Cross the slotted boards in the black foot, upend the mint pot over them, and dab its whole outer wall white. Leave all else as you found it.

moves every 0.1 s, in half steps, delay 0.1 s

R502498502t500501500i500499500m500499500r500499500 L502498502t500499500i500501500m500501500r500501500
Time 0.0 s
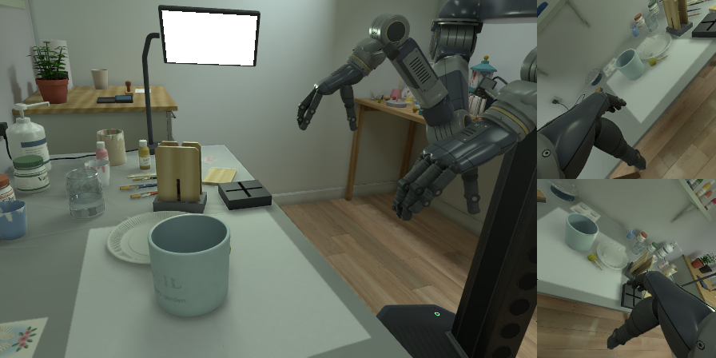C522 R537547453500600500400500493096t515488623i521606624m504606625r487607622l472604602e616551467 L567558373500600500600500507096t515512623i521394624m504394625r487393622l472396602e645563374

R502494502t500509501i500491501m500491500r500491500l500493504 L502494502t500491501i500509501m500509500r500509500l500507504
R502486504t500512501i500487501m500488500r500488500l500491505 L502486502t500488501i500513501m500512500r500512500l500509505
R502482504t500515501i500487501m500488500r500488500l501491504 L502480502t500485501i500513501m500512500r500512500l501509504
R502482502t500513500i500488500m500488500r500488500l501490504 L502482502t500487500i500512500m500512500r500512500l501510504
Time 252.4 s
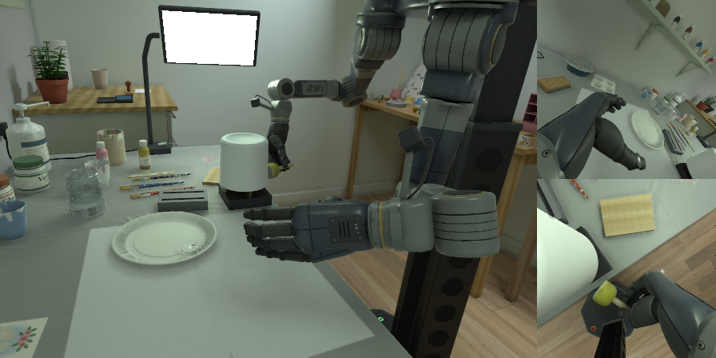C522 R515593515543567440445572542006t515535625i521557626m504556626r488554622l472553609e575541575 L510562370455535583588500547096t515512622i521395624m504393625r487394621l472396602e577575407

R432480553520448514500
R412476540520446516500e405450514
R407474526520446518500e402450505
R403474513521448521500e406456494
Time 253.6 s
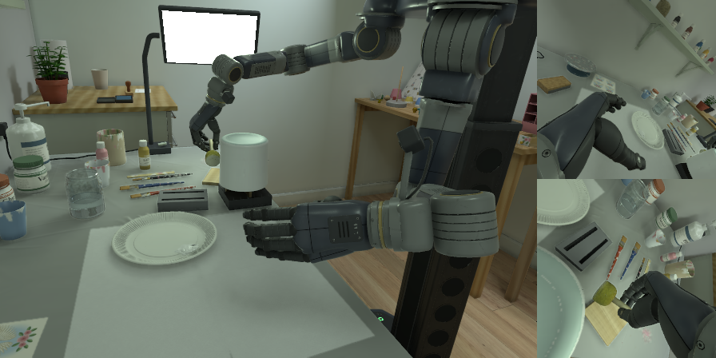C522 R459582509521594528407528475006t515535625i521557626m504556626r488554622l472553609e524519565 L509562370456535583588500547096t515512622i521395624m504393625r487394621l472396602e577575407

R472498379524454531500e440492423
R483500373524456533500e445494418
R491502372524456533500e450498408
R501506369526456533500e457504399
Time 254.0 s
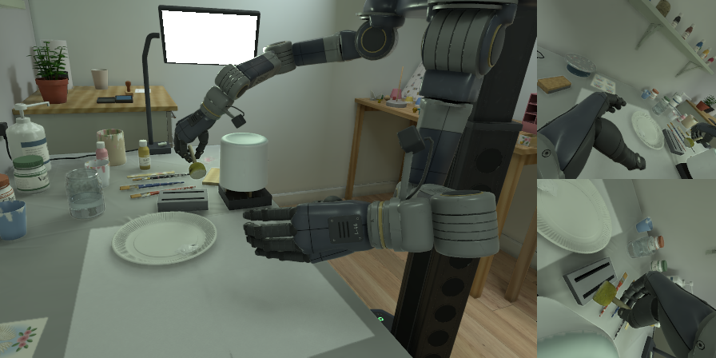C522 R451581483486588546416514448006t515535625i521557626m504556626r488554622l472553609e511517548 L509562370456535583588500547096t515512622i521395624m504393625r487394621l472396602e577575407

R509510368528458533500e463506388
R517512367528460533500e472506379
R521514366530460532500e483508371
R527518367532462532500e497512365
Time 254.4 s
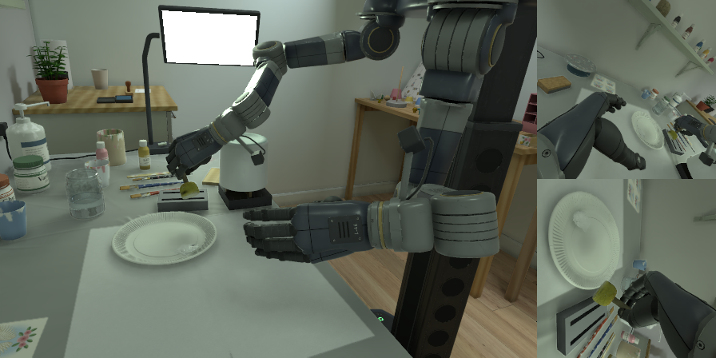C522 R452583451447565554435510424006t515535625i521557626m504556626r488554622l472553609e502518517 L509562370456535583588500547096t515512622i521395624m504393625r487394621l472396602e577575407

R531520369532464532500e512518363
R534522373534464530500e527518365
R537526380534466526500e540522376
R529534414525476521500e544528406
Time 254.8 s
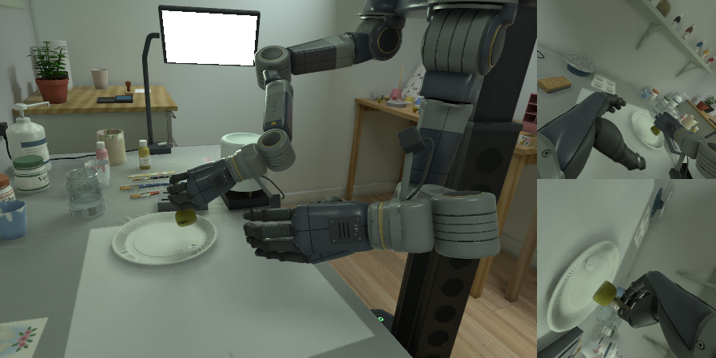C522 R458587423421537550454519413006t515535625i521557626m504556626r488554622l472553609e508522487 L509562370456535583588500547096t515512622i521395624m504393625r487394621l472396602e577575407

R520544449516484512500
R510544481507492505500
R504536498
R500520502
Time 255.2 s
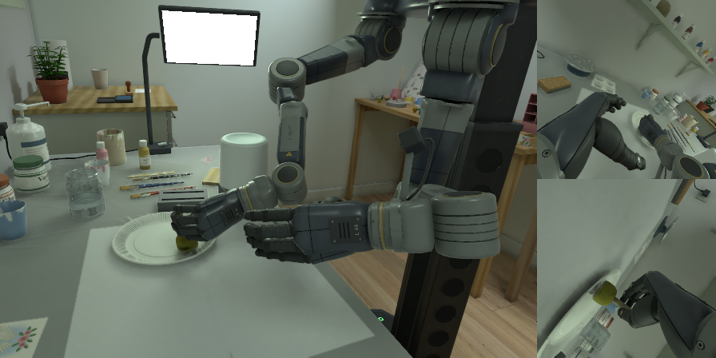C522 R460595415416528547459523412006t515535625i521557626m504556626r488554622l472553609e514528478 L509562370456535583588500547096t515512622i521395624m504393625r487394621l472396602e577575407

R502508502
hold
hold
hold
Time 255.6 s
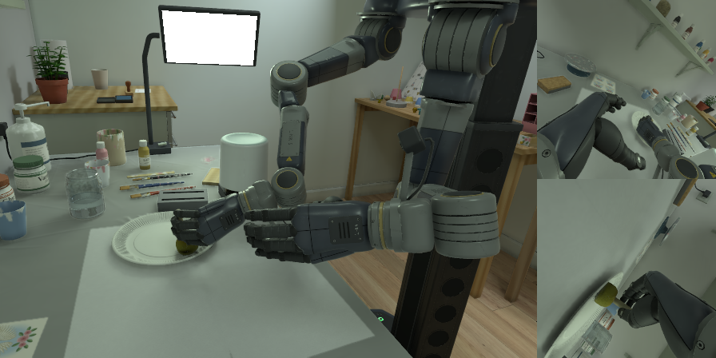C522 R460596415416528546459522412006t515535625i521557626m504556626r488554622l472553609e515529478 L509562370456535583588500547096t515512622i521395624m504393625r487394621l472396602e577575407

hold
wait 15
R502480504
R502460504498500498500
R503442506481502494500e470464530
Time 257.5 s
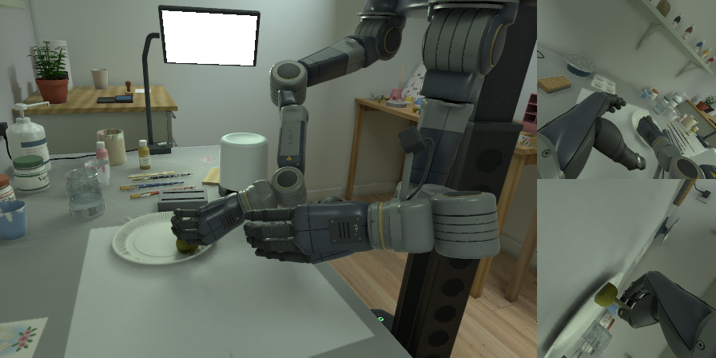C522 R460595415416528546459522412006t515535625i521557626m504556626r488554622l472553609e514528479 L509562370456535583588500547096t515512622i521395624m504393625r487394621l472396602e577575407

R503432510464506489500e462460549
R508432517453508482500e462466565
R515436524449510478500
R522438531450512474500
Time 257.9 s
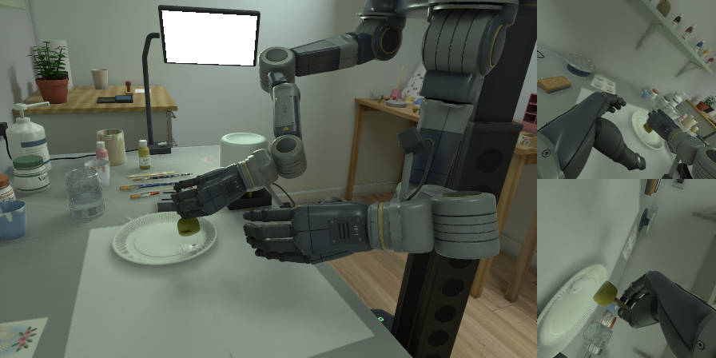C522 R462581417422549539457502410006t515535625i521557626m504556626r488554622l472553609e505519494 L509562370456535583588500547096t515512622i521395624m504393625r487394621l472396602e577575407

R525444537452512470500
R530448543453514468500e490496590
R532452546455516464500e496496591
R535456550459516461500
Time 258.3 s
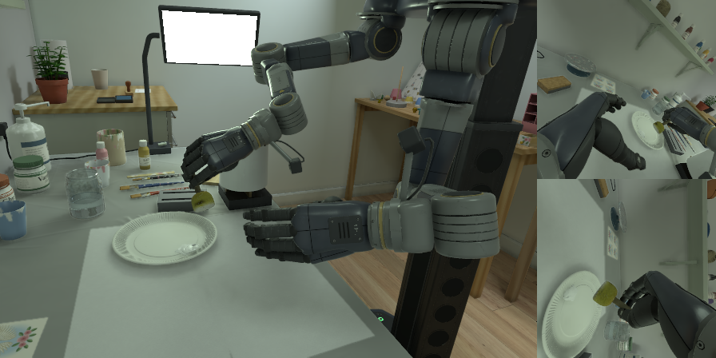C522 R467572424437574525448483416006t515535625i521557626m504556626r488554622l472553609e502518509 L509562370456534583588500547096t515512622i521395624m504393625r487394621l472396602e577575407

R537460554462516459500
R539466555466518456500
R540468557468520456500
R542472557472522453500e527518569
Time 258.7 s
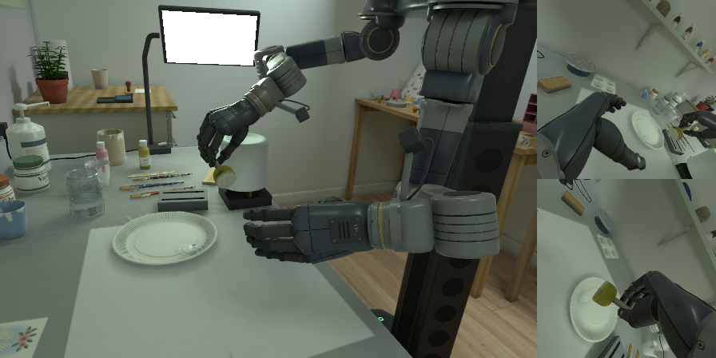C522 R477563436469595504430480432006t515535625i521557626m504556626r488554622l472553609e506522533 L509562370456535583588500547096t515512622i521395624m504393625r487394621l472396602e577575407

R542476559475524451500e529514565
R542478561477526451500e532516560
R544482563482528452500e536522556
R544486563486530451500e534520548
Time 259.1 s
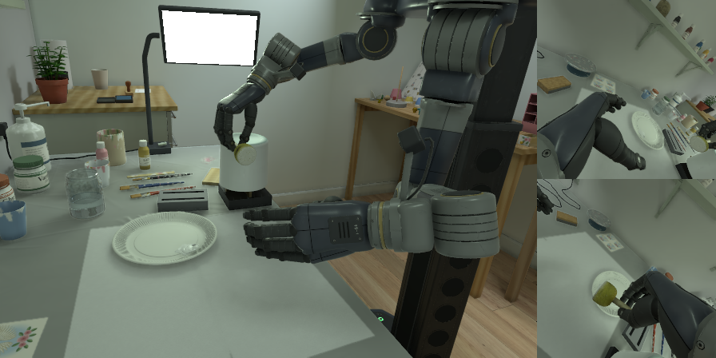C522 R487558448504599487414497449006t515535625i521557626m504556626r488554622l472553609e513526547 L509562370456535583588500547096t515512622i521395624m504393625r487394621l472396602e577575407

R544488563488532451500e536520544
R546490561490534451500e538522541
R546492561490536453500e541520539
R546496561492538457500
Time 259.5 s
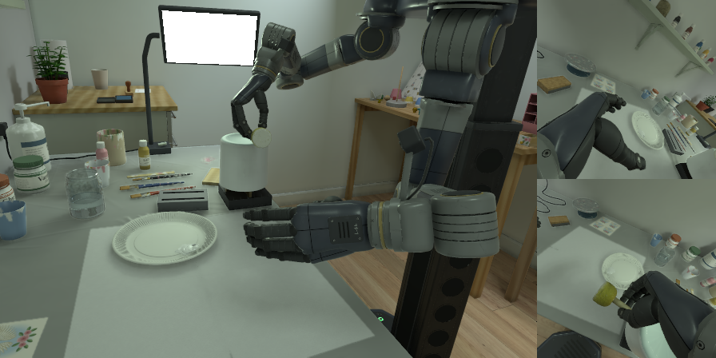C522 R497555459530592474408521468006t515535625i521557626m504556626r488554622l472553609e520529554 L509562370456535583588500547096t515512622i521395624m504393625r487394621l472396602e577575407

R546500563497540458500
R546502563497544458500
R546504561497546460500
R546508559499548464500e561522532
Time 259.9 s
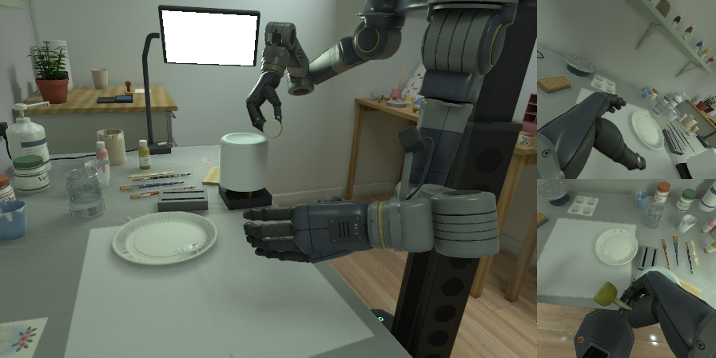C522 R508554473547576455415552497006t515535625i521557626m504556626r488554622l472553609e534537564 L509562370456535583588500547096t515512622i521395624m504393625r487394621l472396602e577575407

R546510557500550468500e567520532
R545512555500550470500e573508537
R543516553500552472500e580496540
R539524551501554476500e589506531
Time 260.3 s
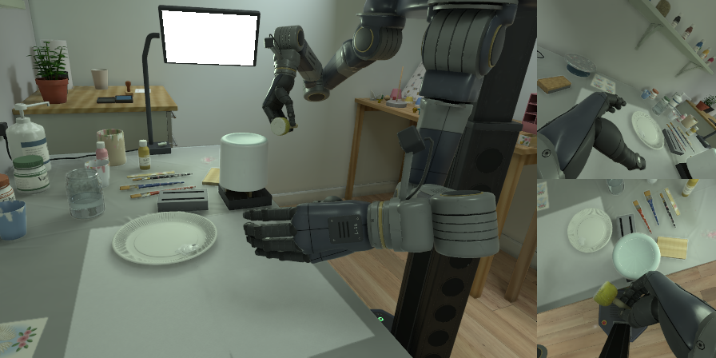C522 R518555485543564436434570526006t515535625i521557626m504556626r488554622l472553609e551539572 L509562370456535583588500547096t515512622i521395624m504393625r487394621l472396602e577575407

R536530546501554480500e597524514
R529538537502556484500e595532498
R519544526502556486500e585530489
R510544515501550490500e566528483
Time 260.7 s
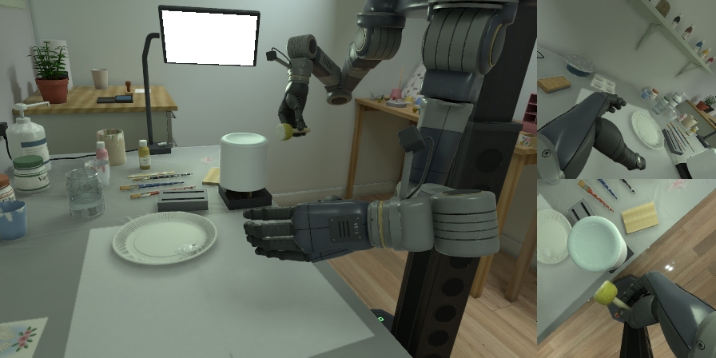C522 R524563493522559422461578549006t515535625i521557626m504556626r488554622l472553609e572545573 L509562370456535583588500547096t515512622i521395624m504393625r487394621l472396602e577575407

R503538506501542494500e544520482
R500522500502524498500e521512489
hold
hold
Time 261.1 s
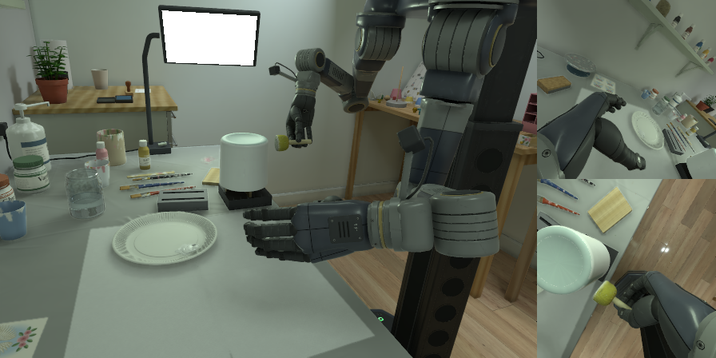C522 R523569494504559419478579556006t515535625i521557626m504556626r488554622l472553609e579548570 L509562370456535583588500547096t515512622i521395624m504393625r487394621l472396602e577575407

hold
hold
hold
hold
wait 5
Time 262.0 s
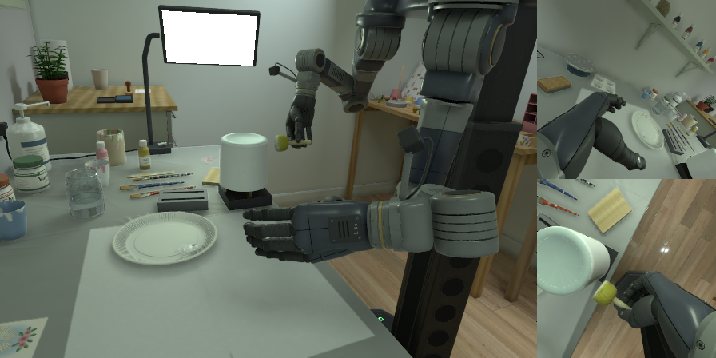C522 R523569494504559419477579557006t515535625i521557626m504556626r488554622l472553609e578548570 L509562370456535583588500547096t515512622i521395624m504393625r487394621l472396602e577575407

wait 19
Rt501518494m501497499
hold
hold
hold
hold
hold
hold
hold
hold
hold
hold
hold
hold
hold
hold
R488500500
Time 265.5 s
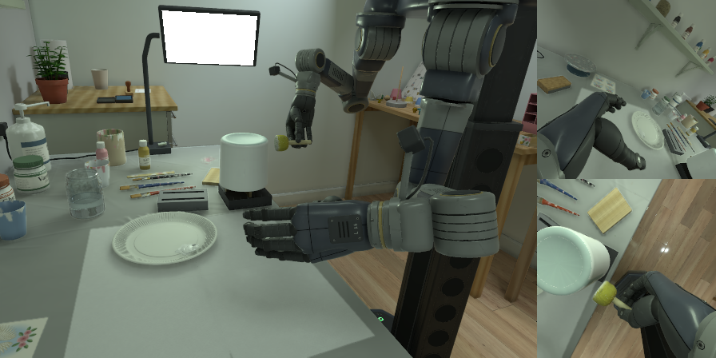C522 R523569494504559419477579557007t515535625i521557625m504556626r488554622l472553609e578548570 L509562370456535583588500547096t515512622i521395624m504393625r487394621l472396602e577575407

R473500497
R469498496
R475498495
R498500498
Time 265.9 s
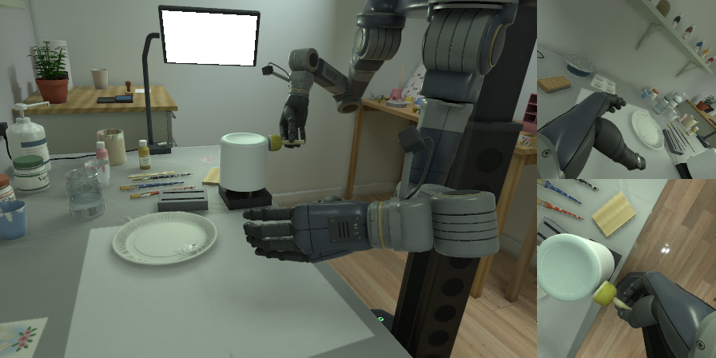C522 R517569494505559419477579557007t515535625i521557625m504556626r488554622l472553609e571548570 L509562370456535583588500547096t515512622i521395624m504393625r487394621l472396602e577575407

R517504504500502502500
R517524504
R508542501
R492532499
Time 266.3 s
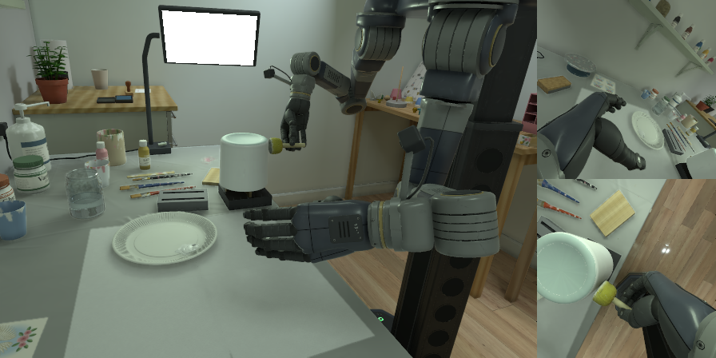C522 R520573494503559419477579557007t515535625i521557625m504556626r488554622l472553609e576549570 L510562370456535583588500547096t515512622i521395624m504393625r487394621l472396602e577575407

R483510496
R496500499
R517502504
R519524504500500500500
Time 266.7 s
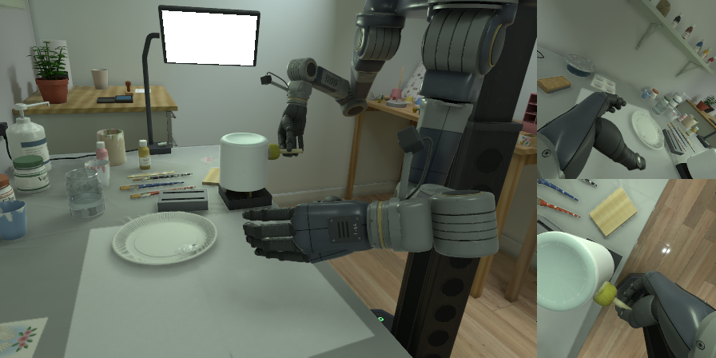C522 R518576494504559419477579557007t515535625i521557625m504556626r488554622l472553609e577550569 L509562370456535583588500547096t515512622i521395624m504393625r487394621l472396602e577575407

R508544501
R492532499
R481508496
R496498499
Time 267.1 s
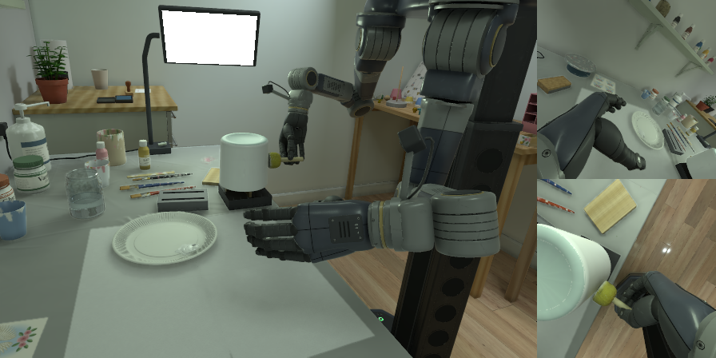C522 R518582494504559419477579557007t515535625i521557625m504556626r488554622l472553609e580551567 L509562370456535583588500547096t515512622i521395624m504393625r487394621l472396602e577575407

R516502502
R519524504e524484513
R510544503t502519493i500488495e509472523
R492532499e488484516
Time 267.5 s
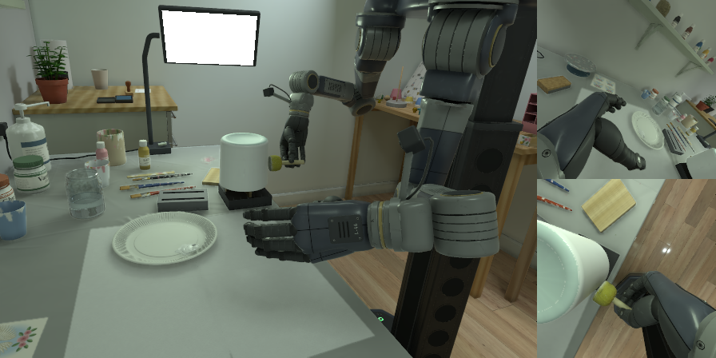C522 R520587494504559419477579557007t515535625i521557625m504556626r488554622l472553609e583548570 L510562370456535583588500547096t515512622i521395624m504393625r487394621l472396602e577576407

R481510496
R496500499
R517502504e508478515
R519522504e502462528
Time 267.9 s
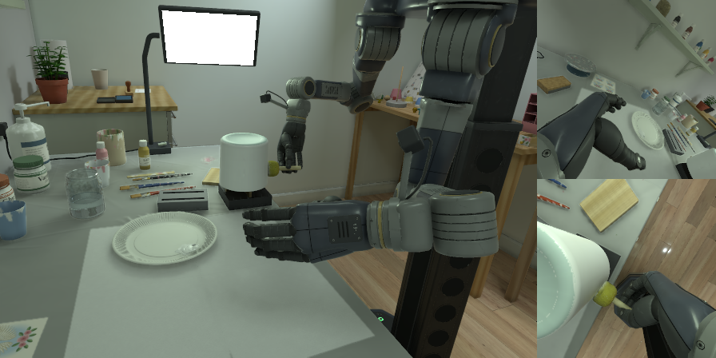C522 R518588494504559419477579557006t515535625i522557625m505556626r488554622l472553609e581548570 L509562370456535583588500547096t515512622i521395624m504393625r487394621l472396602e577575407

R508544503e486462528
R490534499e476482513
R483510496
R506498501
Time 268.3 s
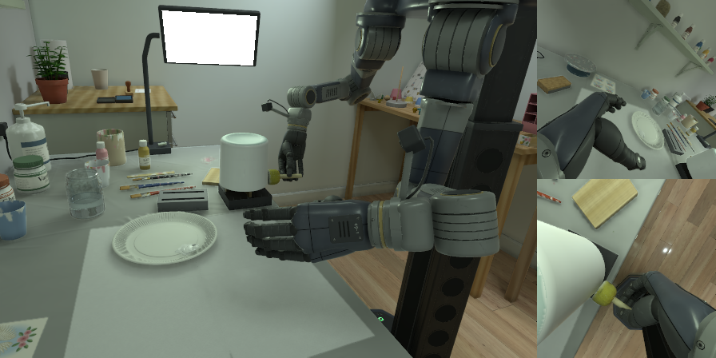C522 R518595494504559419477579557006t515535625i522557625m505556626r488554622l472553609e579541575 L509562370456535583588500547096t515512622i521395624m504393625r487394621l472396602e577575407

R536496501502498502500e514474516
R545496472505484507500e482476516
R536496433508470515500e443508497
R519496399511458523500
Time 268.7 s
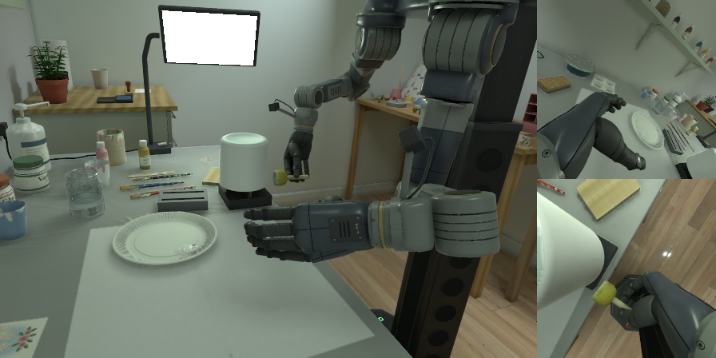C522 R526594488509562422466576556006t515535625i522557625m505556626r488554622l472553609e574540577 L510562370455535583588500547096t515512622i521395624m504393625r487394621l472396602e577575407

R502496379514452528500
R485496371514452532500
R473498372513454537500e407576387
R464498382513456539500
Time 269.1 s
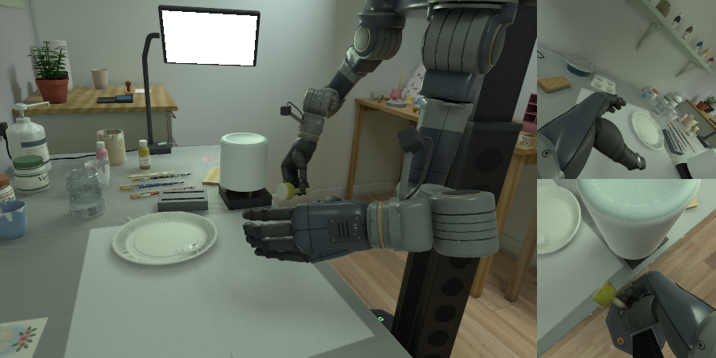C522 R523594461519573434432558545006t515535625i522557625m505556626r488554622l472553609e551556557 L509562370456535583588500547096t515512622i521395624m504393625r487394621l472396602e577575407

R454500391513460539500
R440504399513462541500e427512405
R427506405516464544500e418490414
R416504410516468548500e419474420
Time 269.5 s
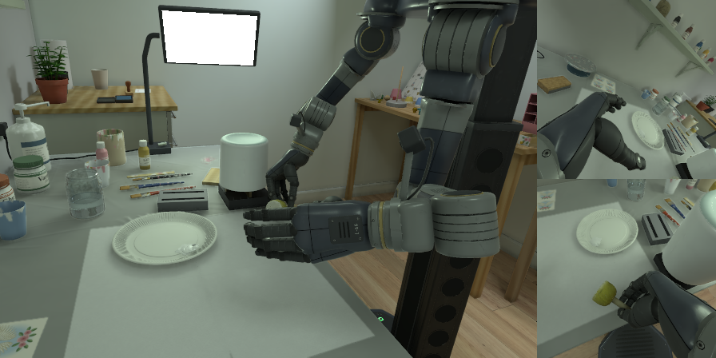C522 R511596439513585449408530526006t515535625i522557625m505556626r488554622l472553609e534559535 L509562370455535583588500547096t515512622i521395624m504393625r487394621l472396602e577575407

R411504419519470550500e426464425
R408508431521474550500e436462428
R412512443522478548500e451464434
R435520462517486536500e471478451
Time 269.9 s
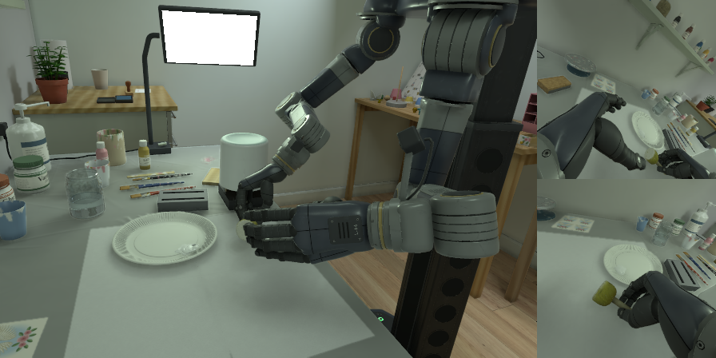C522 R491599424490593464401493508006t515535625i522557625m505556626r488554622l472553609e521552519 L509562370456535583588500547096t515512622i521395624m504393625r487394621l472396602e577575407

R461526483509492523500e488490471
R481518496504498512500e496498488
hold
R499498504500500502500
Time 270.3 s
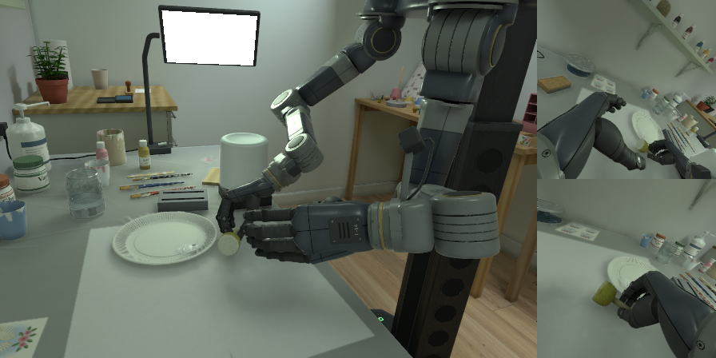C522 R486602421482593468402482504006t515535625i522557625m505556626r488554622l472553609e519551515 L509562370456535583588500547096t515512622i521395624m504393625r487394621l472396602e577575407

Rt502519494i499489496r500496498
hold
hold
hold
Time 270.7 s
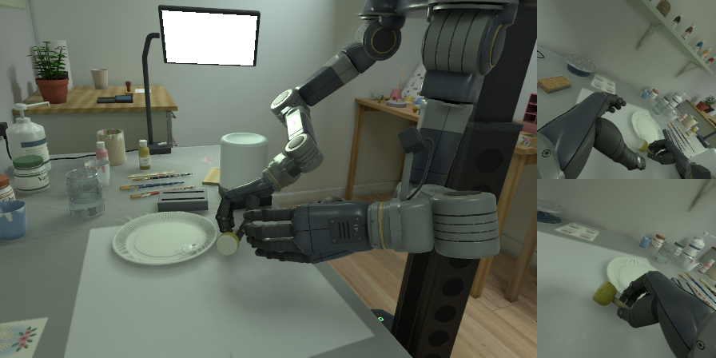C522 R486602421481593468402481503007t516535625i522557626m505556626r487554621l472553609e519551515 L509562370456535583588500547096t515512622i521395624m504393625r487394621l472396602e577575407

hold
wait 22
Rt501519492i498488495r501498499
hold
hold
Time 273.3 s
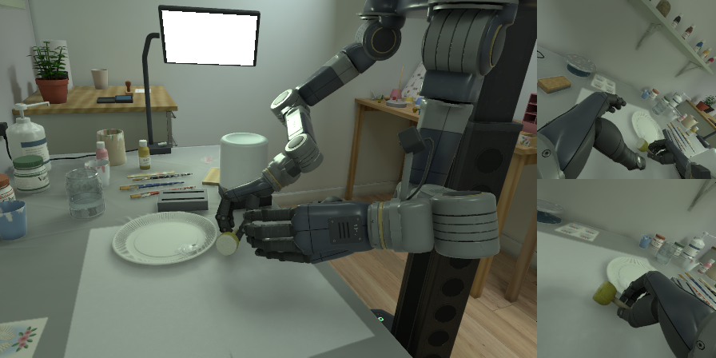C522 R485602421481593468402481504006t516535625i521558625m505556626r488554621l472553609e519551515 L509562370456535583588500547096t515512622i521395624m504393625r487394621l472396602e577575407

hold
hold
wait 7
Rt500518494r500498499
hold
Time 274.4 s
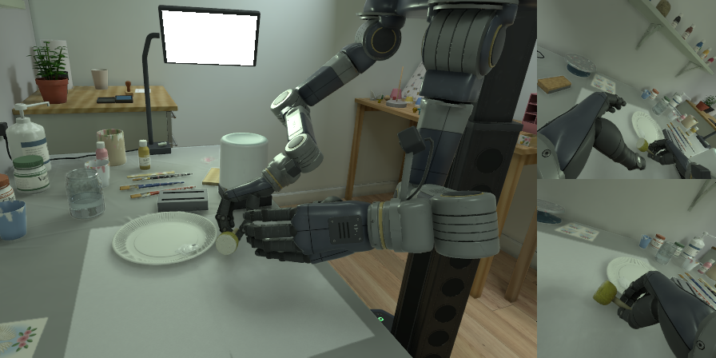C522 R485602421481593468402481504006t516536624i521558625m505556626r488554621l472553609e519551515 L509562370456535583588500547096t515512622i521395624m504393625r487394621l472396602e577575407

hold
hold
hold
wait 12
R500508502t501519493m500496498r500498499
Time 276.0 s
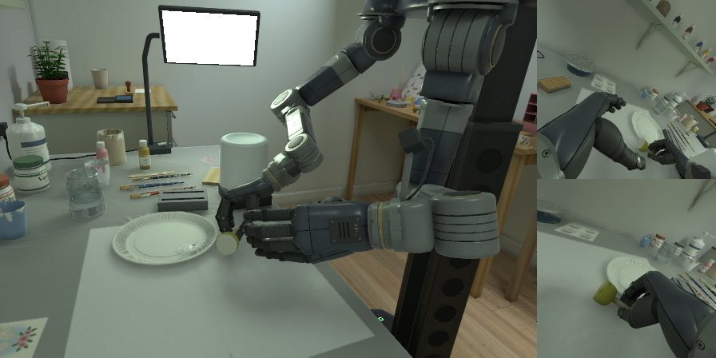C522 R485602421481593468402481504006t515535625i521558625m505556626r487554621l472553609e519551515 L509562370456535583588500547096t515512622i521395624m504393625r487394621l472396602e577575407

R498518502
R498522502
R500518502
R502510502
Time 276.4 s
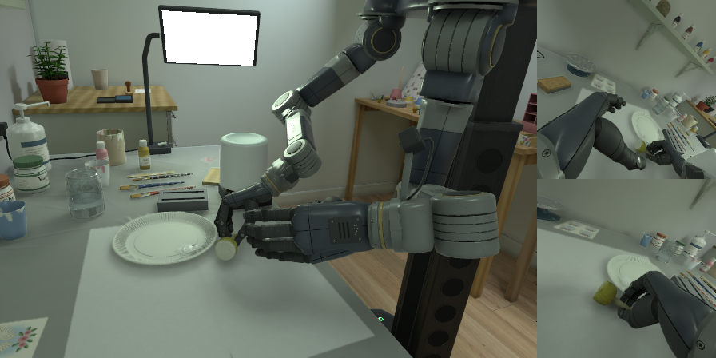C522 R485606421481593468402481503006t515535625i521558625m504556625r487554621l472553609e520552515 L509562370456535583588500547096t515512622i521395624m504393625r487394621l472396602e577575407

hold
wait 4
R500496502
hold
hold
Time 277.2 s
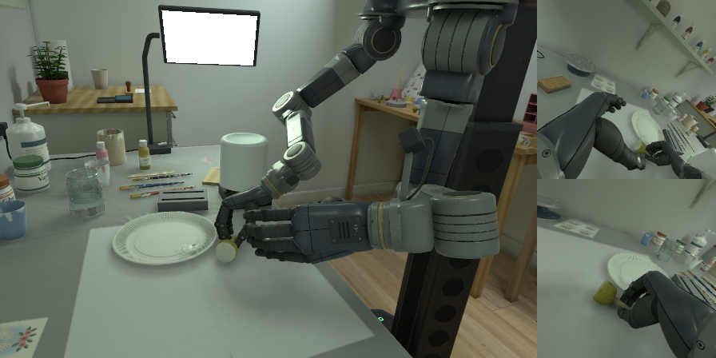C522 R485607421481593468402481503006t515535625i521558625m504556625r487554621l472553609e521552515 L509562370456535583588500547096t515512622i521395624m504393625r487394621l472396602e577575407

hold
Rt500517494i500489496r500499500
Rt500508498i500495499m500499500
Rt500499500i500501500m500501500r500500499
Rt500498500i499502500m500502500r500501500l500502500
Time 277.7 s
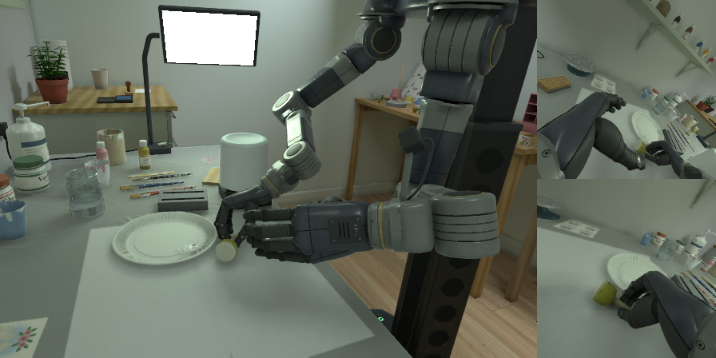C522 R485607421481593468402481504007t515535625i522558626m504556626r487554621l472553609e521552515 L509562370456535583588500547096t515512622i521395624m504393625r487394621l472396602e577575407

Rt500498500i500503500m500503500r500503500l500504500
Rt500497500i500504500m500504500r500505500l500505500
Rt500494500i500506500m500508500r500508500l500511500
Ri500504500r500509500l500510500
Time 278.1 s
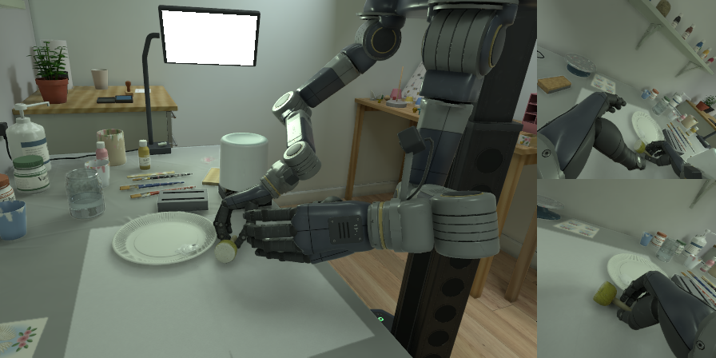C522 R485607421481593468402481504015t515531625i521562626m504560626r487558621l472558609e521552515 L509562370456535583588500547096t515512622i521395624m504393625r487394621l472396602e577575407

Rt500498500l500508500
Rl500504500
hold
hold
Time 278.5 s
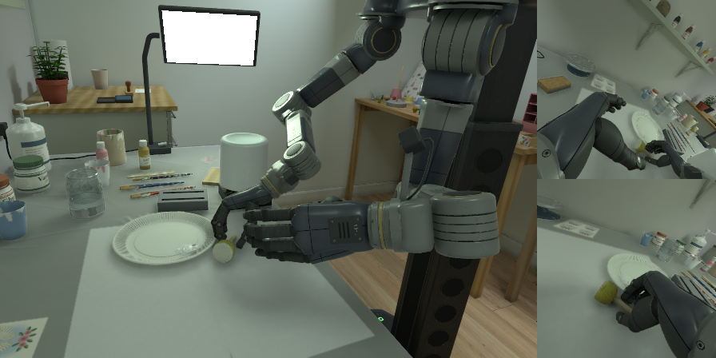C522 R485607421481593468402481504023t515528625i521565626m504566626r487566621l472568609e521552515 L509562370456535583588500547096t515512622i521395624m504393625r487394621l472396602e577575407

hold
R500480502
R502452502e486486502
R506430497e482478498
R509420493e481476492
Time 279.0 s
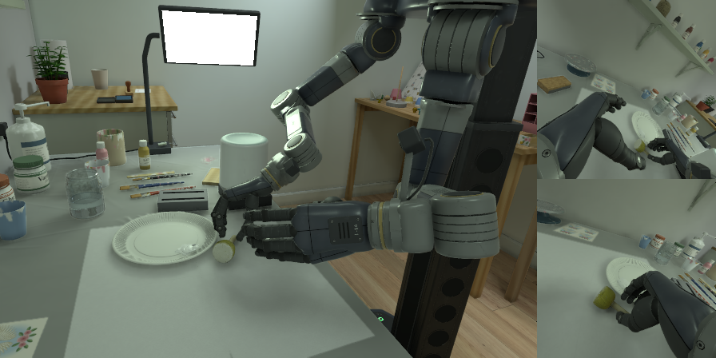C522 R485598421481593468402481504023t515528625i521565626m504566626r487566621l472568609e518550515 L509562370456535583588500547096t515512622i521395624m504393625r487394621l472396602e577575407

R514414486e480476484
R520410481e479474475
R523408479e478470467
R525408477e479468462
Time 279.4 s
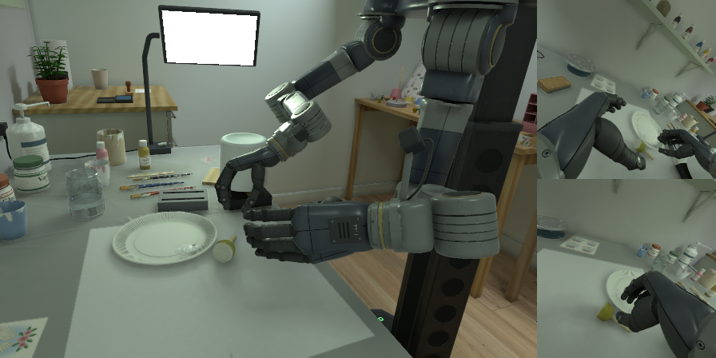C522 R489579417481593468402481504023t515528625i521565626m504566626r487566621l472568609e514544510 L509562370456535583588500547096t515512622i521395624m504393625r487394621l472396602e577575407

R523410477e480466458
R521412479e482464458
R520426483e485466464
R515446488
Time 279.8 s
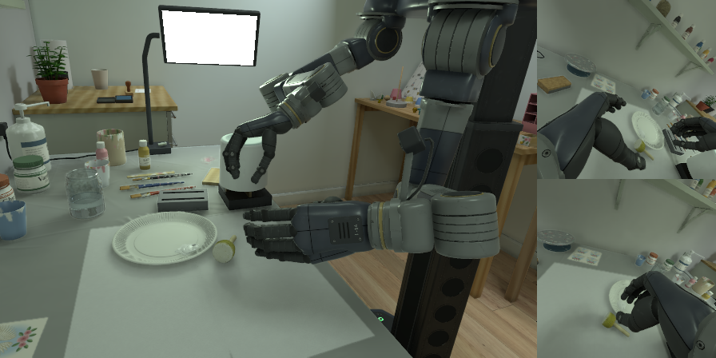C522 R493560412481593468402481504023t515528625i521565626m504566626r487566621l472568609e510536502 L509562370456535583588500547096t515512622i521395624m504393625r487394621l472396602e577575407

R507470495
hold
R502498502
hold
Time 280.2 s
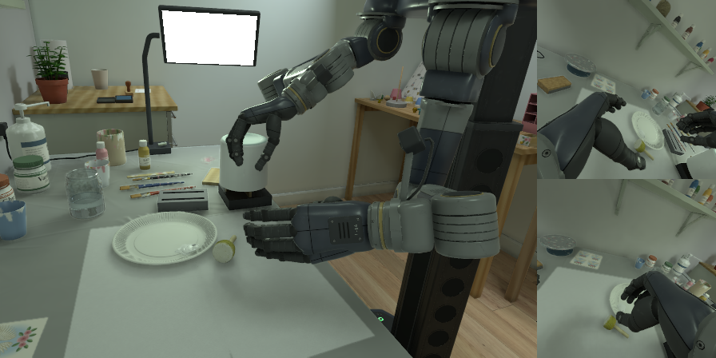C522 R494557411481593468402481504023t515528625i521565626m504566626r487566621l472568609e509535500 L509562370456535583588500547096t515512622i521395624m504393625r487394621l472396602e577575407

hold
hold
hold
hold
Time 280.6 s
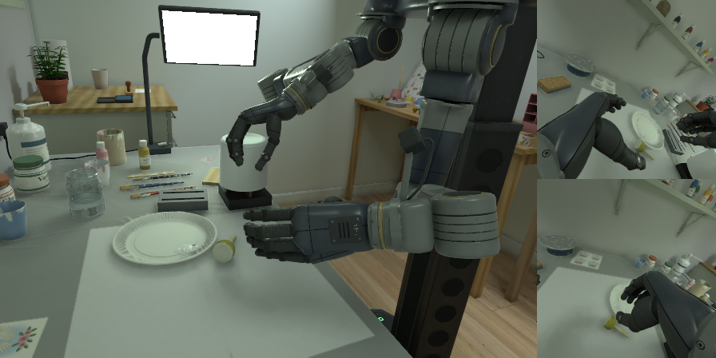C522 R494557411481593468402481504023t515528625i521565626m504566626r487566621l472568609e509535500 L509562370456535583588500547096t515512622i521395624m504393625r487394621l472396602e577575407

hold
hold
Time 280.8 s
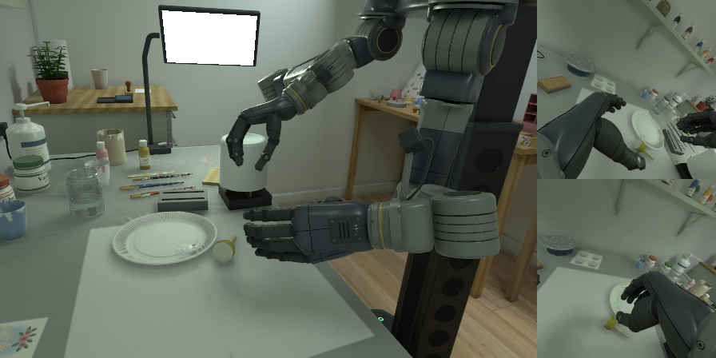C522 R494557411481593468402481504023t515528625i521565626m504566626r487566621l472568609e509535500 L509562370456535583588500547096t515512622i521395624m504393625r487394621l472396602e577575407

hold
hold
hold
hold
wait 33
done
